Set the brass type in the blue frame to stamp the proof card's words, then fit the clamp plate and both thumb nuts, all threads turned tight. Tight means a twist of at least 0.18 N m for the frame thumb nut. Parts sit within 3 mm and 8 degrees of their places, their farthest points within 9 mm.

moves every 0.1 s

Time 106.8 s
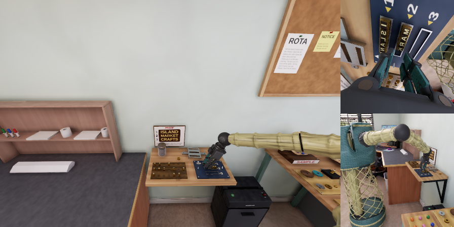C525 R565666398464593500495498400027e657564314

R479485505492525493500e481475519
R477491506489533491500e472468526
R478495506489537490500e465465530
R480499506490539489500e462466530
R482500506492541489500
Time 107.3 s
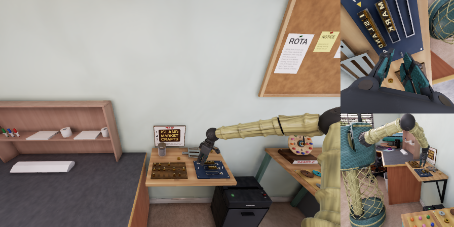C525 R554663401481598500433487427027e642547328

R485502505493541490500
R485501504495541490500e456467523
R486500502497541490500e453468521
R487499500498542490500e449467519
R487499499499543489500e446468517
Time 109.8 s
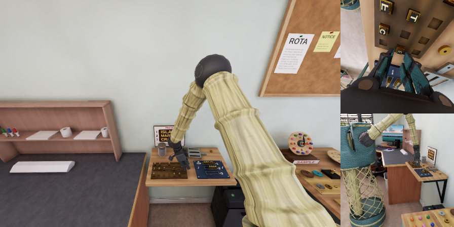C525 R527670396538593500500500600027e534509350

R500509499
R500505500
R500502500
hold
hold
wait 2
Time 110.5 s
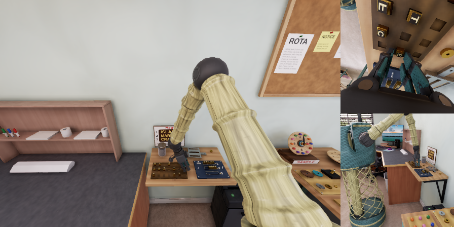C525 R527673396537593501500500600027e533511351

R500500499499499500482
hold
R500499500500500500500
hold
R499496500
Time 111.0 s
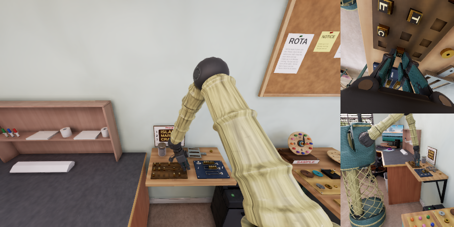C525 R527672396537593500499500600017e533511351

R499489500e507493496
R502481500499496501500e518488494
R507477502496489503500
R512480504492479506500
R515486506488468508500e569499500
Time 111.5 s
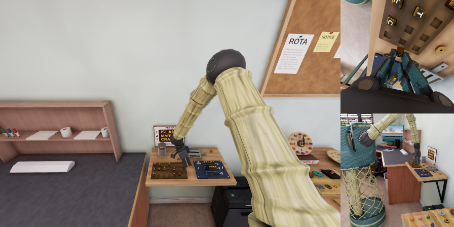C525 R530663397533594501481506598017e547506348

R516492507487461510500e578508501
R515496507489459510500e576514500
R513498505491459510500e572518498
R512500504492459510500e568522496
R511501504494458511500e565525494
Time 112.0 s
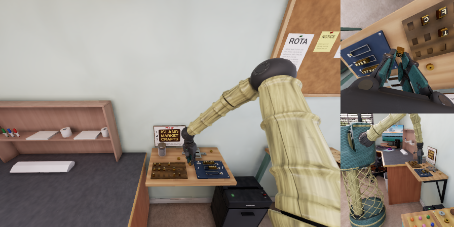C525 R537661400515599500417512555017e587513347

R510501503496457511500e563528492
R510501502497457511500e558529489
R510500500499457510500e555531487
R509499499501458510500e553532485
R509499499502457511500e551533483
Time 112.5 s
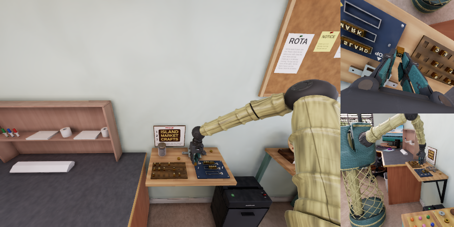C525 R543661401495600500403495477017e619530340

R510500498504457511500e546534482
R511499497506458511500e545534479
R512498496507459511500e543534477
R513499495509460510500e539534476
R515501495510460510500e536534475
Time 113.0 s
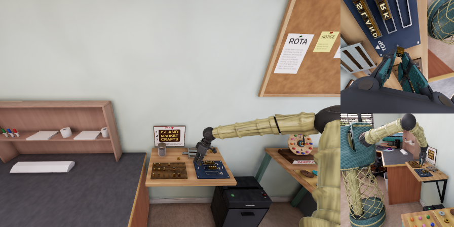C525 R549661399475597500450487414017e642548328

R517502495511461510500e535535473
R519504495511467509500
R522510496508478506500
R521513499504488503500
R515513500
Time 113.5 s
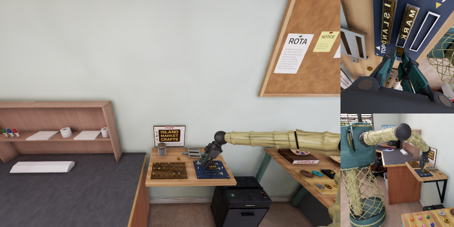C525 R560665398463593499500499400017e656563316

R508510500
R503505499
hold
R499499500501500500500
hold
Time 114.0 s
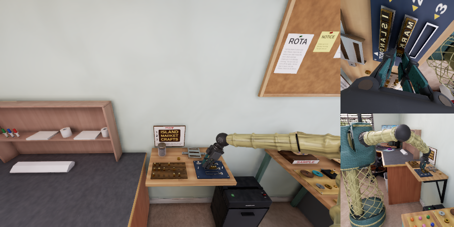C525 R563668398463593499501500400017e657565316

hold
R501500499
R503501499
R502502500
R501503500
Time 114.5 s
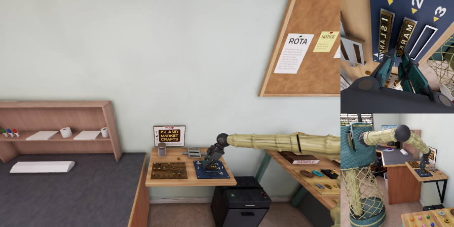C525 R564668398463593500501500400017e657565315

R499502500
R499501500
hold
R500501498
R500503498
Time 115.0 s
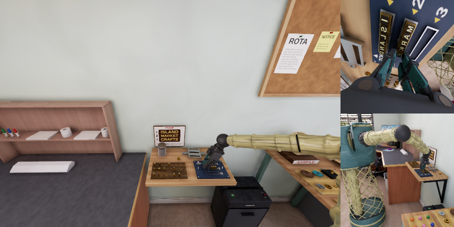C525 R564669398463593500501500400017e657565315

R499505499
hold
hold
hold
hold
R500500499499500500510
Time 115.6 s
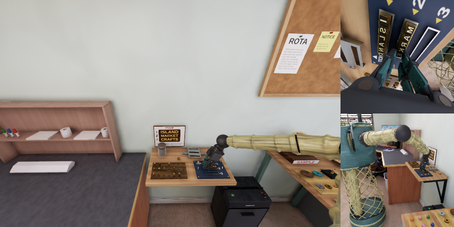C525 R564671398463593500501500400017e657565316

hold
hold
hold
R499498500
R498493500
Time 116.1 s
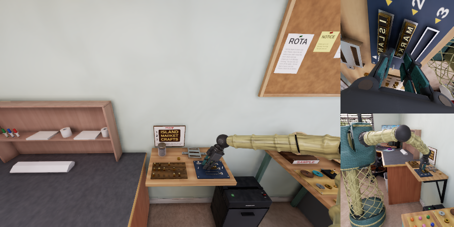C525 R564670397463593499501499400027e657565316

R495486500
R485482499e498496502
R472481499e491490510
R460488499e481484521
R452495499
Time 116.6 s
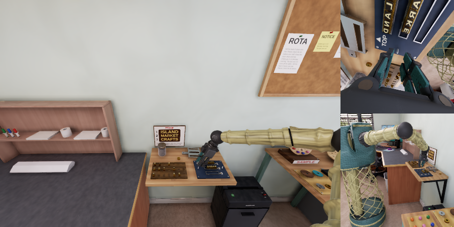C525 R550663397463593499501499400027e652560320

R448499498
R448499498
R448499498e467487530
R449499498e465489529
R449501498e462488529
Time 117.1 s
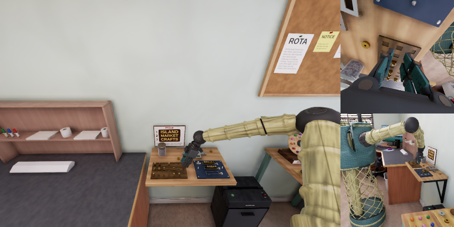C525 R522663396463593499501499400027e633551338

R451502498e462490527
R457505498e466494523
R464506499e470496519
R474506499e477498514
R485504500e487500508
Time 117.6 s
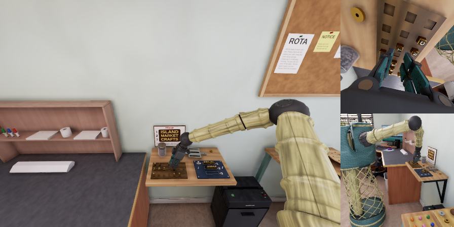C525 R503666396463593499501499400027e616548350

R493502499e494501504
R498501499501500500500e498500501
hold
hold
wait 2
R501500500
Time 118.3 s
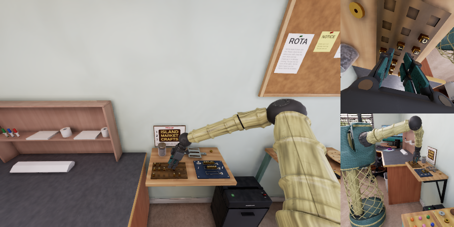C525 R501666396463593499501500400027e614548351

hold
hold
hold
R500505500
R500510499
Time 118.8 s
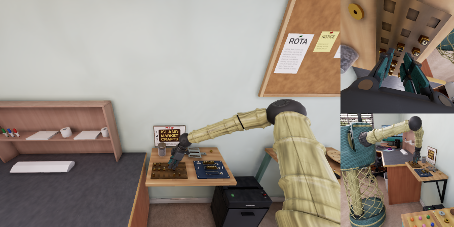C525 R502668396463593499501500400027e614548352

R500511499
R500510500
R499508500
R499505499
R499502499
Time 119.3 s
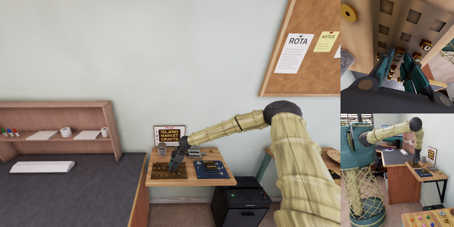C525 R502672396463593499501500400027e612550353

hold
R500500500
hold
R499500500500500500482
hold
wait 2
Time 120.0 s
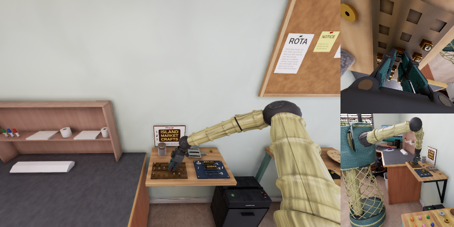C525 R502672396463593499501500400017e612550353

R500498499
R500492499
R502485500
R509478500e516495489
R519475501
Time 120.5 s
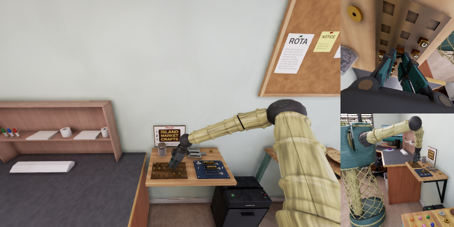C525 R504667396463593500501500400017e616548350

R534481501
R545490501
R549496501e542513472
R550499502
R550500502
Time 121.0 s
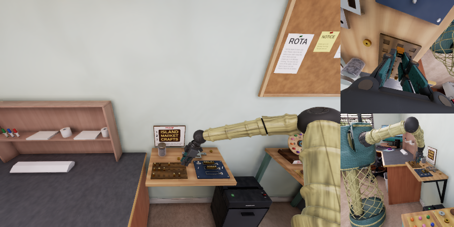C525 R527661396462593500501500400017e636552336

R550500502
R549502501e533518470
R548504501
R541509501
R532513501
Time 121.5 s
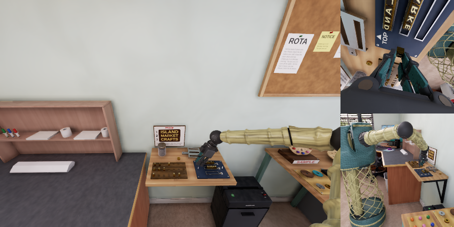C525 R553663397462593500501500400017e653561320

R521513501
R512510500500500500500
R505504500
R501501500
hold
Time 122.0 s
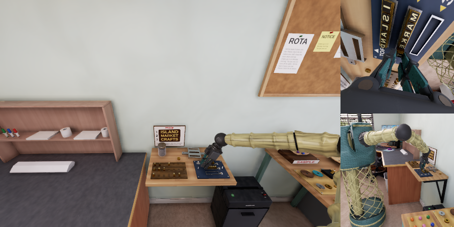C525 R560668398462593500501500400017e655564317

hold
hold
hold
R499499500
R498499500
hold
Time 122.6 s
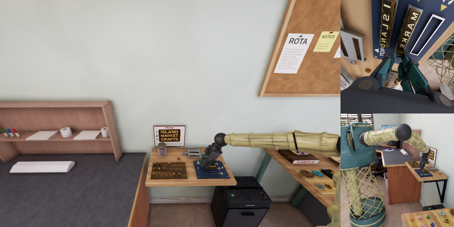C525 R559667398462593500501500400017e655563317

R499499499
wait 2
R501501499
R503502499
R503503499
R501502500
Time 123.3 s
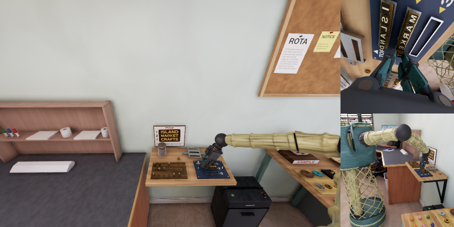C525 R560668397462593500501500400017e656564317

R500502501
hold
R500500499
R500501498
R499503498
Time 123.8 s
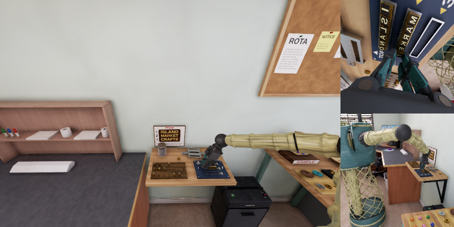C525 R561669397462593500501500400017e656564317

R499505499
R499505499
hold
hold
R500500499500500500510
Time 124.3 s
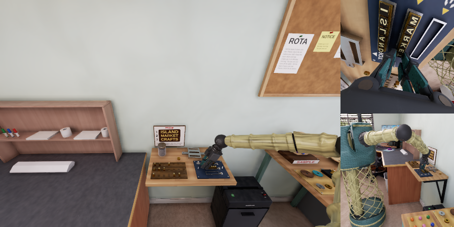C525 R560671397462593500501500400017e655564318

hold
hold
hold
R499498500
R498492500
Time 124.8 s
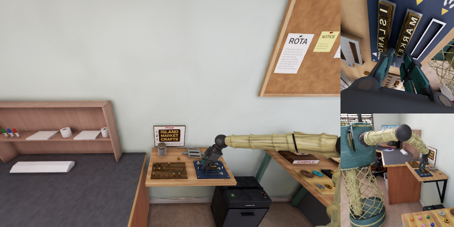C525 R561670397462593500501500400027e655564317

R496485499499502499500
R490481499496510497500e495490504
R482482500493520494500e487481512
R477488501490528492500
R477494502489533491500
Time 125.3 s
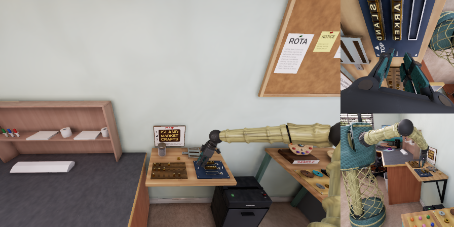C525 R553663398471596500467490406027e650556322

R479498502490537490500
R481500500491539490500e462467526
R482501500493539490500e461469524
R483501500494540490500e457468523
R485501499495541490500e453467521
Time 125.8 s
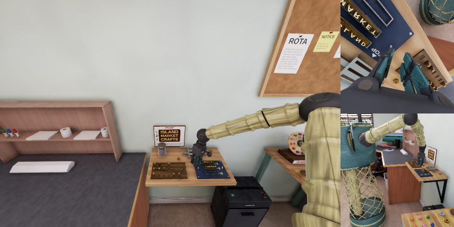C525 R543663398489599500411490455027e629537336

R486500497496542489500e451467519
R486499496498542489500e449468517
R486499495500542490500e447469515
R486499493502542490500e444470512
R486498492503542489500e439470510
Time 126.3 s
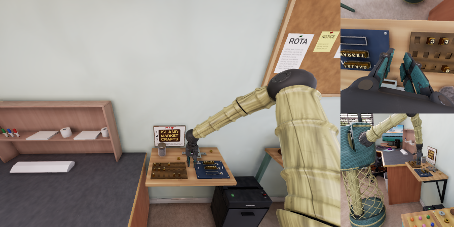C525 R536663395508600500406508533027e601520345

R484498491505543489500e434472508
R483498489507543490500e431473504
R481499487508543490500e427477502
R479500486510542489500e423481500
R478502486511540490500e422487497
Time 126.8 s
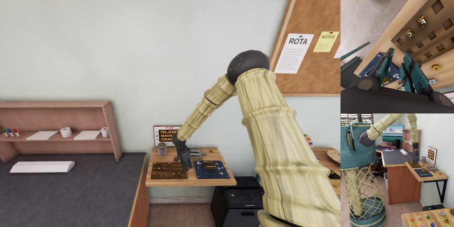C525 R526664389528596500461511591027e562507348

R478505487511536491500e427492495
R481506489510528493500e440498495
R485506492507518495500
R491505495503510498500
R496503498501504499500
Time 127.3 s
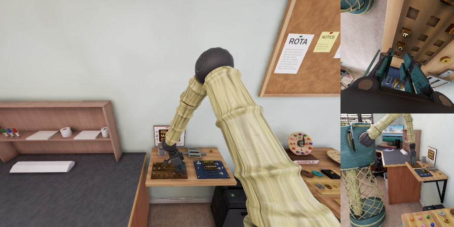C525 R519666385537593500499500600027e534505346

R498501499
hold
R500499500
hold
R501500500
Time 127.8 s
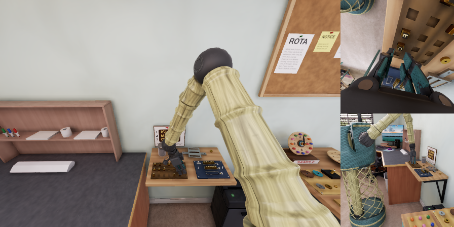C525 R518666385538593500499500600027e532505346

R501500500
R501500500
R501500500
hold
hold
